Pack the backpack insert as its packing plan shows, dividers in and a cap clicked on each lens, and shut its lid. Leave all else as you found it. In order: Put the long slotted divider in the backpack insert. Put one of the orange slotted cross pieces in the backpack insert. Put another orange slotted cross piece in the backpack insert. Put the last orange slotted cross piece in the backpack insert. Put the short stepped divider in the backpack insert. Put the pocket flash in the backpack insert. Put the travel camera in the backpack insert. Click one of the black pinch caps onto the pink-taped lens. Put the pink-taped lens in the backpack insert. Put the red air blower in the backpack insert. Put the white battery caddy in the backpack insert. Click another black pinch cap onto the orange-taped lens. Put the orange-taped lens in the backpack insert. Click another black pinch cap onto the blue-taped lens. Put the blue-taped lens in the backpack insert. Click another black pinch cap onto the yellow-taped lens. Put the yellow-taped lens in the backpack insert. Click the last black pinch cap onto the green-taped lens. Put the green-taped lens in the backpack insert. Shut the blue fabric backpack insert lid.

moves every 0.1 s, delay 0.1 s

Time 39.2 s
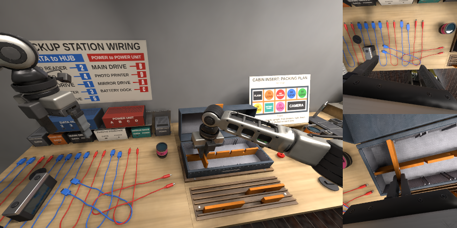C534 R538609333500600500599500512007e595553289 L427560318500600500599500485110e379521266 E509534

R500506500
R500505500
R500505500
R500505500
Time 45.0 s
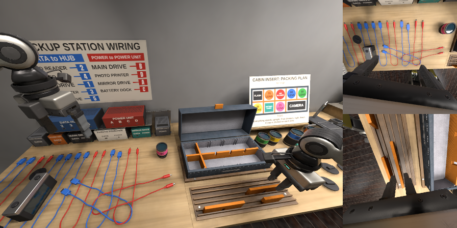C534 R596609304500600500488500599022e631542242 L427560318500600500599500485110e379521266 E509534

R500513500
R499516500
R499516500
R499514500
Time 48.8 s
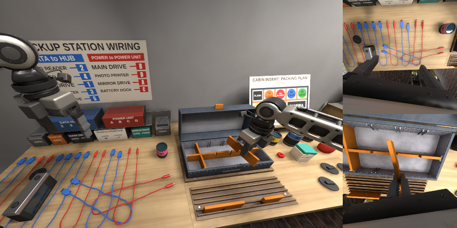C534 R578599332500600500593500536007e617545273 L427560317500600500599500485110e379521267 E509534

R492502513500516500500
R494504509500514500500
R496508506501509500500
R497511505
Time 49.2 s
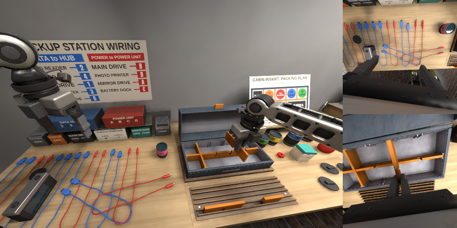C534 R575601337500600500599500514007e614546276 L427560318500600500599500485110e379521266 E509534

R498508503500501500500
hold
hold
hold
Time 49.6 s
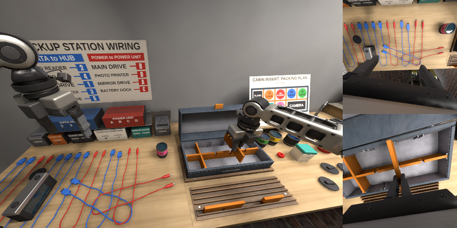C534 R574603338500600500599500512007e613547277 L427560318500600500599500485110e379521266 E509534

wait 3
R500501500
R500503500
R500505500
R500506500
R500505500
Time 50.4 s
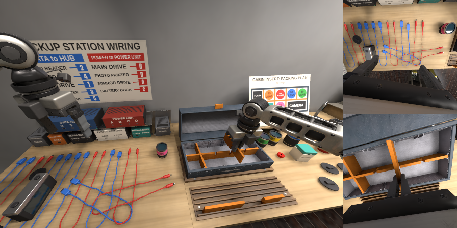C534 R575605338500600500599500512007e613548277 L427560318500600500599500485110e379521266 E509534

R500505500
R500505500
R500506500
R500506500
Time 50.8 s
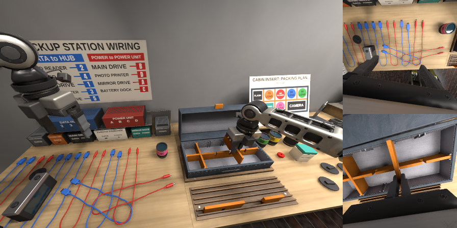C534 R575607338500600500599500512008e613548277 L427560318500600500599500485110e379521267 E509534

R500505500
R500505500
R500505500
R500505500
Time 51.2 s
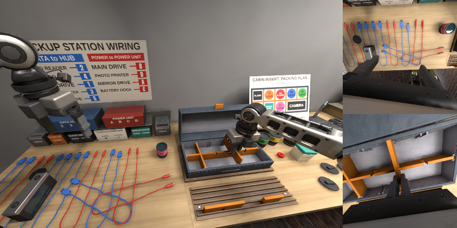C534 R575610338500600500599500512007e612550277 L427560318500600500599500485110e379521266 E509534

R500505500
R500505500
R500505500
R500505500
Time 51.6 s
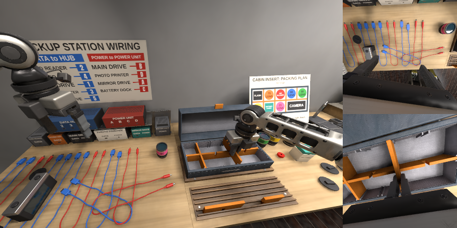C534 R575612338500600500599500512007e612551277 L427560318500600500599500485110e379521266 E509534

R500505500
R500506500
R500505500
R500505500
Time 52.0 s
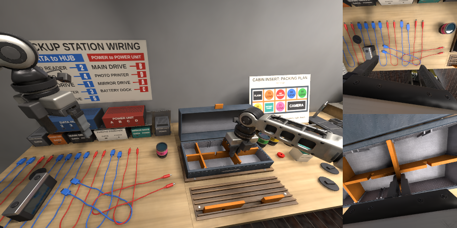C534 R575614338500600500599500512007e612552277 L427560318500600500599500485110e379521266 E509534

R500505500
R500506500
R500505500
R500505500
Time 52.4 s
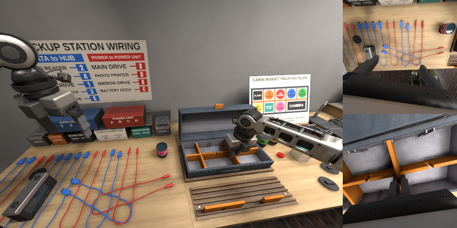C534 R575616338500600500599500512007e611553277 L427560318500600500599500485110e379521266 E509534

R500505500
R500504500
R500500500
hold
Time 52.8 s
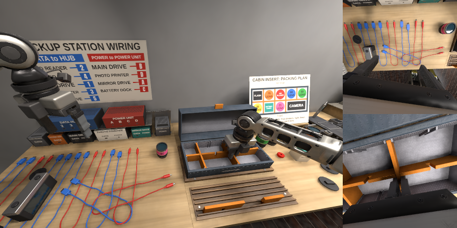C533 R575617338500600500599500512007e611553277 L427560318500600500599500485110e379521267 E509534

hold
hold
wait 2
R500500500500500500515
hold
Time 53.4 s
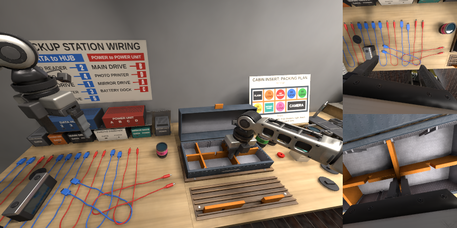C534 R574617338500600500599500512019e611553277 L427560318500600500599500485110e379521266 E509534

hold
hold
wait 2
R500489500
R500478500500499500500
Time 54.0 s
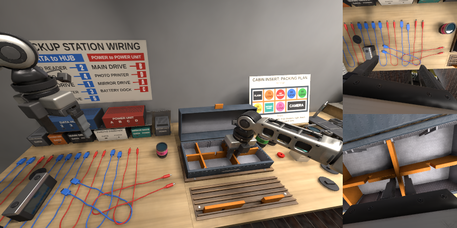C534 R574617338500600500599500512022e611553277 L427560318500600500599500485110e379521266 E509534

R499474498500494501500
R498477495500489501500
R496484491500485500500
R493493485499482500500
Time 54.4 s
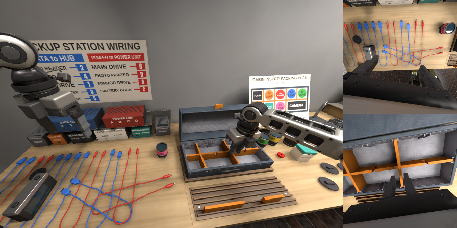C534 R574606337500600500597500524022e613549276 L427560318500600500599500485110e379521266 E509534

R491498481500481500500
R490500480500481500500
R490500479500481500500
R490501479499481500500
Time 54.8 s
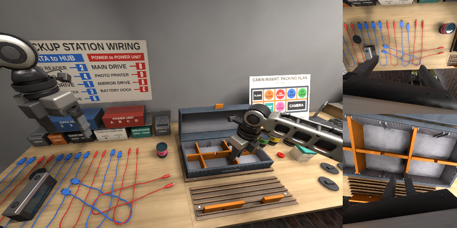C534 R569605327500600500584500554022e616549272 L427560318500600500599500485110e379521266 E509534

R490501479499481500500
R490501479500481500500
R490500479500481500500e505495495
R490500479500482500500e504495496
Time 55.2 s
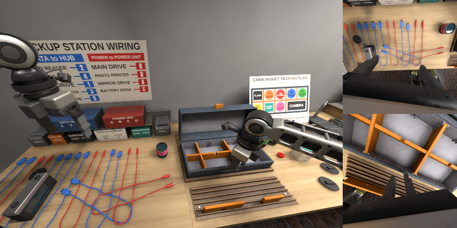C534 R565606318500600500565500576022e619548270 L427560318500600500599500485110e379521267 E509534

R490500480500482500500
R490500480499481500500
R490500479499481500500
R489501479500481500500
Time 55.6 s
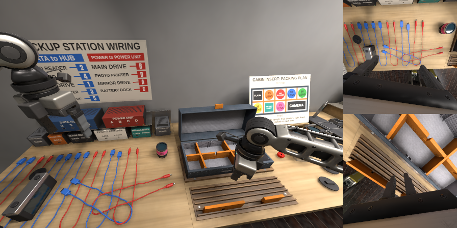C534 R561605309500600500541500591022e620548268 L427560318500600500599500485110e379521266 E509534

R490501479500481500500
R490500479500482500500
R490500479499482500500
R490500480499481500500
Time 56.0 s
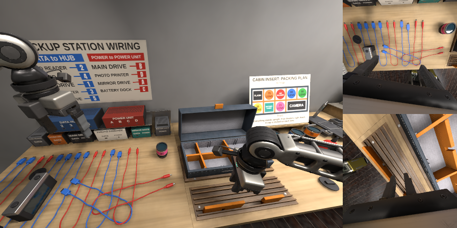C534 R557606300500600500517500599022e620548267 L427560318500600500599500485110e379521266 E509534

R490501481500482500500
R492501482500484500500
R494504487500488500500
R496507492500493500500
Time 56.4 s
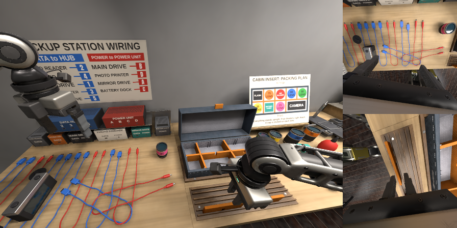C534 R553606292501600500491500600022e620549267 L427560318500600500599500485110e379521267 E509534

hold
hold
R500500500
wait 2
R500507500
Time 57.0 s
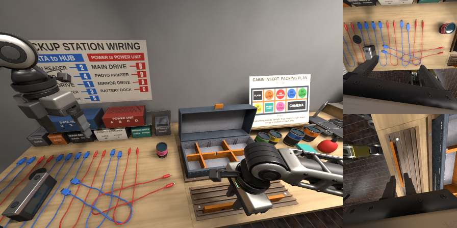C534 R552608291500600500487500599022e620550267 L427560318500600500599500485110e379521266 E509534

R500513499
R500516499
R499517500
R499516500
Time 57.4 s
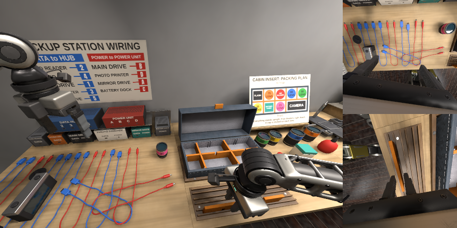C534 R552613291501600500487500599022e620552267 L427560318500600500599500485110e379521266 E509534

R500513499
R500507499
hold
hold
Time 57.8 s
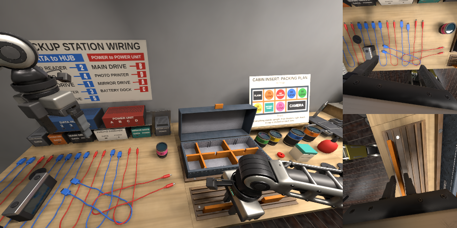C534 R552618291500600500487500599022e619554266 L427560318500600500599500485110e379521266 E509534

R500500500500500500478
hold
hold
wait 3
R500489500
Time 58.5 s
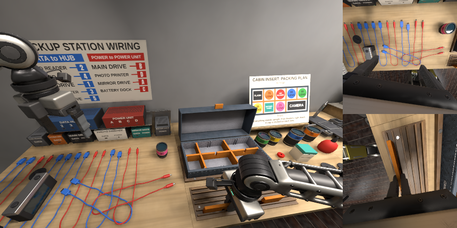C534 R552618291501600500487500599007e619554266 L427560318500600500599500485110e379521266 E509534

R500477500500501500500
R500467501500502500500
R500463501499504500500e502482505
R500470503499510500500e501485505
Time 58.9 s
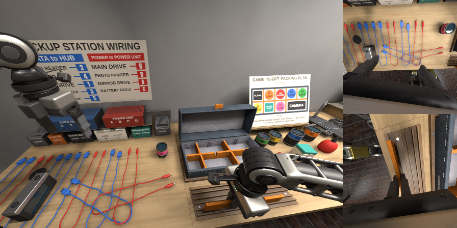C534 R552607291500600500490500599007e620549267 L427560318500600500599500485110e379521267 E509534

R501482506500516500500e500491503
R501490510500518500500
R501495514500518500500
R501498518500518500500
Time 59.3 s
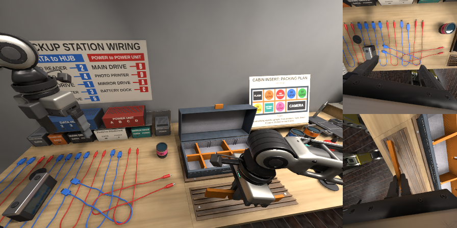C534 R552600293500600500510500600007e620546269 L427560318500600500599500485110e379521267 E509534

R502500520500519500500
R503500520500519500500
R502500520500518500500
R502500521501518500500
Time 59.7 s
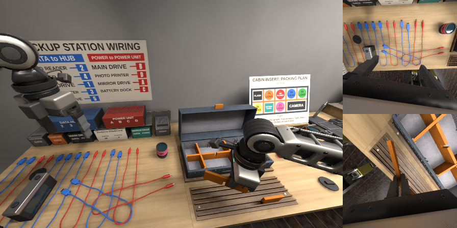C534 R553599302500600499537501593007e618547271 L427560318500600500599500485110e379521266 E509534

R502501521501518500500
R502501520500518500500
R502500520500518500500
R502500520500518500500
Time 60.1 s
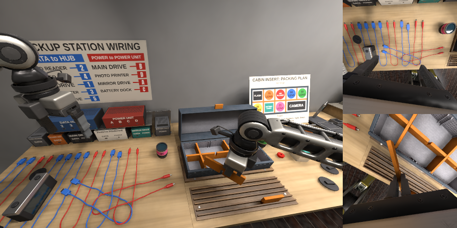C534 R554599312500600499564501577007e615548275 L427560318500600500599500485110e379521266 E509534

R502500520501518500500
R502500521501519500500
R501501521500519500500
R502501520500518500500e492498509
